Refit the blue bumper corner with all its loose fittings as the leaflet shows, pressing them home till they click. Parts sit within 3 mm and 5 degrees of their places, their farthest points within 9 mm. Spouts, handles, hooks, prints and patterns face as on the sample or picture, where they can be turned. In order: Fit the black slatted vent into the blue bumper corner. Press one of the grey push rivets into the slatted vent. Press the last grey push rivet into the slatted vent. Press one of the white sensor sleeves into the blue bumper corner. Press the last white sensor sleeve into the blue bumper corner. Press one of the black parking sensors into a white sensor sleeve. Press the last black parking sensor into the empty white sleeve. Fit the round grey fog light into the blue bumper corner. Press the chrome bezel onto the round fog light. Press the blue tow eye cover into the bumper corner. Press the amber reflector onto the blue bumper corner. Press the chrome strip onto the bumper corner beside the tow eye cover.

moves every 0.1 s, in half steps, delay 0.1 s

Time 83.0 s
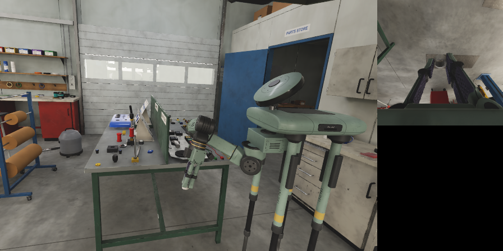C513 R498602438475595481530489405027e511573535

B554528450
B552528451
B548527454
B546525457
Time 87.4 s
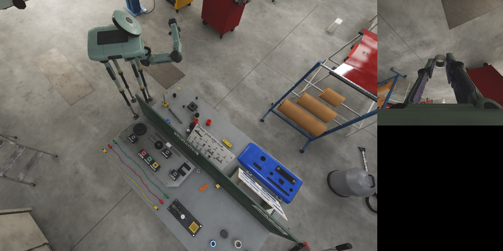C567 R487841663523595522461489591027e484812565

B560535496
B559535496
B555532497
B553531497
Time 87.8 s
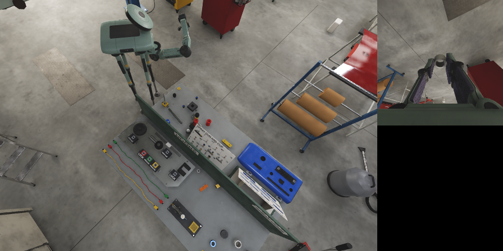C567 R511841681524595521462489592027e506812583

B549529497
B546528497
B542525498
B539522498
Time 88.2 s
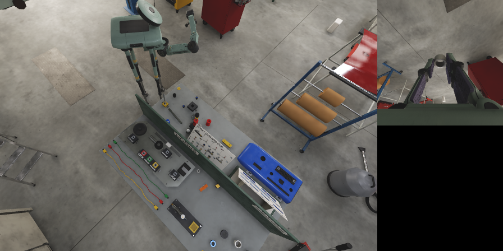C567 R530841697524595521463489592027e525812598

B535520498
B531518498
B526516498
B522513499
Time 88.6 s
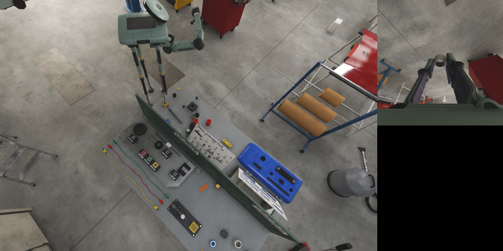C567 R544841707524595521464489592027e538812609

B517510499
B513508499
B508505499
B504502500
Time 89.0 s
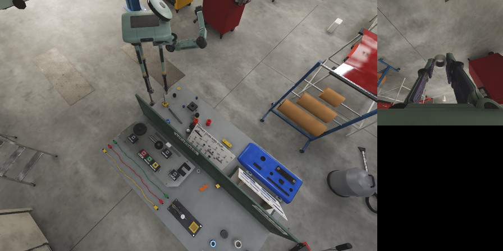C567 R552841712524595521464489593027e545812614

hold
hold
hold
hold
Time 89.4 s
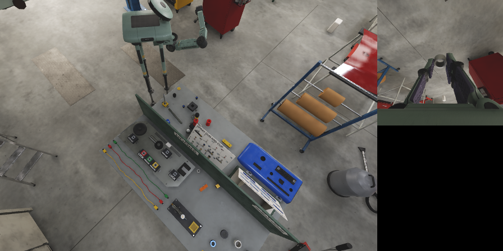C567 R552841713524595521464489593027e546812615

hold
B503501498
B507502495
B511504491
B514505488
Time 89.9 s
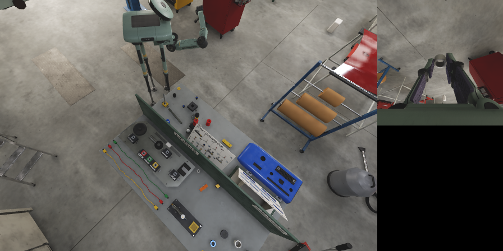C567 R555841712524595521465489593027e547812615

B517506485
B521508483
B525509480
B529510477
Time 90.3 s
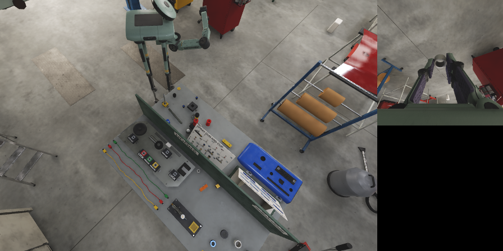C567 R565841710525595520469489594027e552812613

B531511474
B535512471
B538513469
B542514466
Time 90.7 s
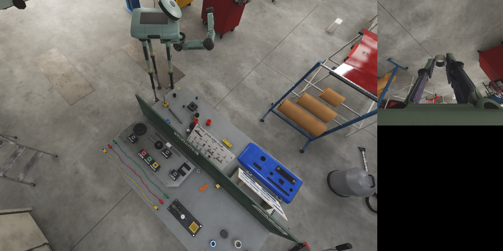C567 R584841704527595518477489597027e563812609

B544514465
B547515462
B550516459
B554518456
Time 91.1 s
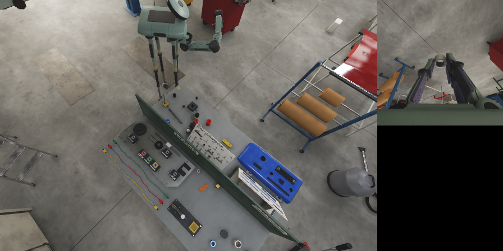C567 R609841694528595515487489599027e577812601

B557519454
B559519453
B559519452
B562520449
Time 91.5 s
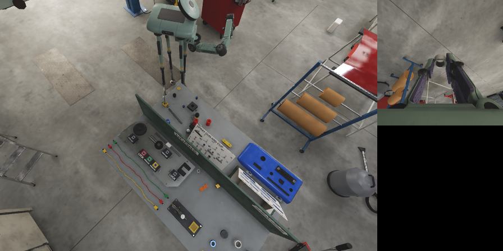C567 R639841678530595511501489599027e594812590

B565520447
B566520447
B568521445
B570522444
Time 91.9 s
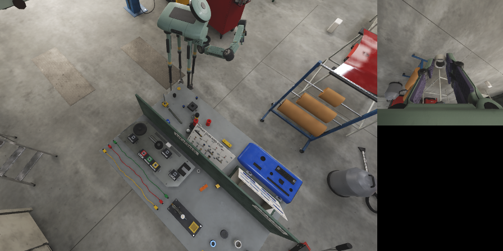C567 R670841654531595506516489598027e612812575

B572523442
B572523442
B572522442
B574522441
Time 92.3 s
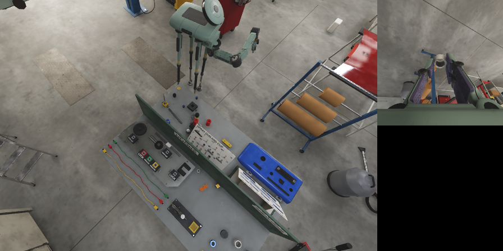C567 R699841623532595500533489594027e628812555

B574523440
B576524438
B575523439
B576523439
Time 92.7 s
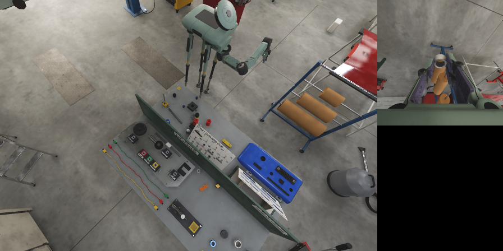C567 R723841586531595495549489587027e641812532

B574523440
B574523441
B574523440
B573522442
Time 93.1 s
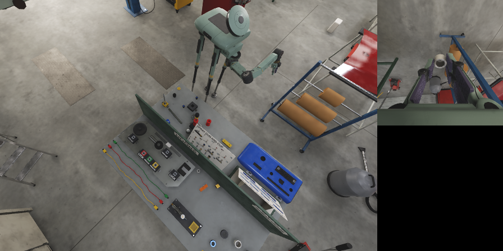C567 R740841545530595489563489577027e650812506

B572522442
B570522444
B570522443
B567521445
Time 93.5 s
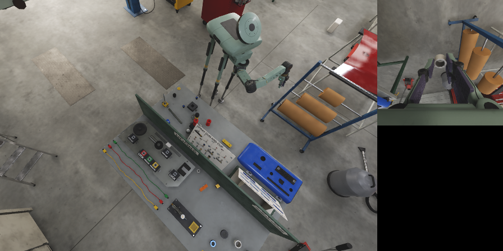C567 R750841503528595484575489565027e655812480

B566521446
B565520447
B563520449
B561519451
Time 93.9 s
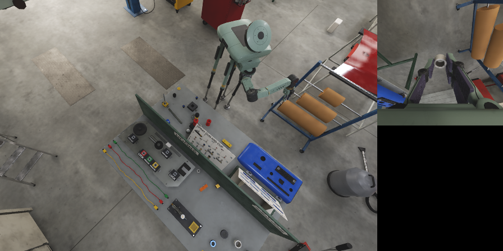C567 R752841464525595480585489552027e654812456

B559519453
B555518455
B553517457
B550516460
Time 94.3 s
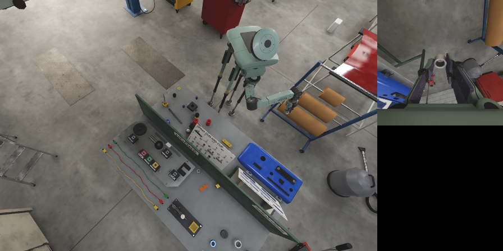C567 R749841430522595477591489540027e651812435

B547516462
B545515463
B542514466
B538513469
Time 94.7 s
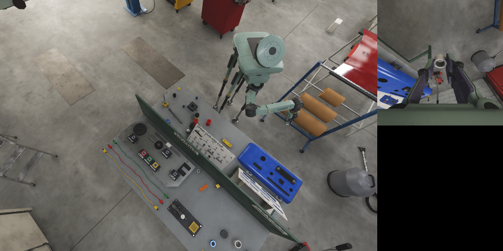C567 R743841402519595475595489530027e646812418

B535512471
B531511474
B529510477
B525509480
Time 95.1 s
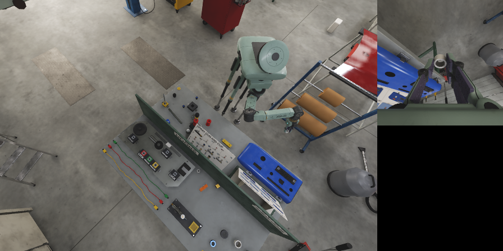C567 R736841383517595473597489522027e641812406

B521507483
B517506485
B514505488
B510504492
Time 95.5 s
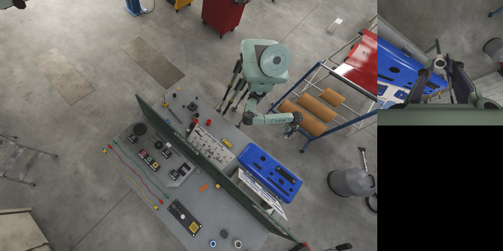C567 R732841372516595472598489517027e637812399

B506502495
B503501498
hold
hold
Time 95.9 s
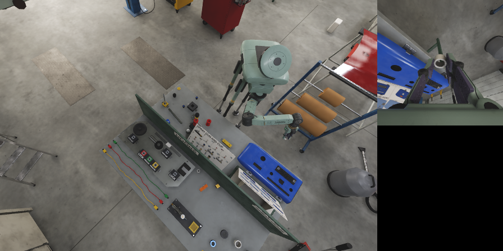C567 R731841369515595472598489516027e636812396

hold
hold
R490500471
R478502440498500502500
R464504410496502504500
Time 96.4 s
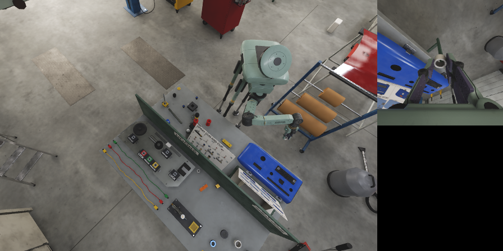C567 R730841367515595472598489516027e636812396

R458504395492502505500
R457508391492502505500
R455512385492502503500
R455516385494502504500
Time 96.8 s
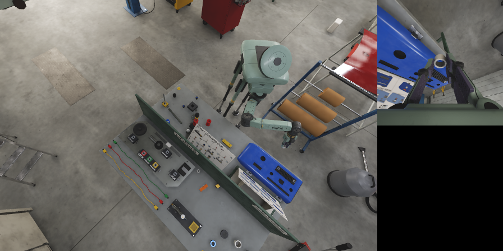C567 R722842346512594469599493515027e635815396

R455522385494502504500
R455526387494502504500
R455532391496502504500
R453540393502502506500
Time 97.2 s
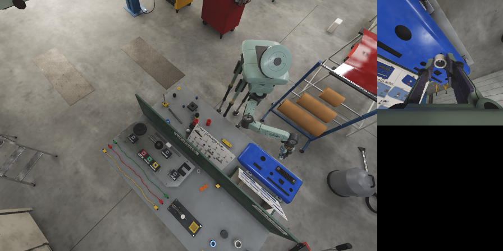C567 R712847322509594466599495514027e637819393

R454548397507502508500
R460556409512500507500
R467562426512500505500
R479560451
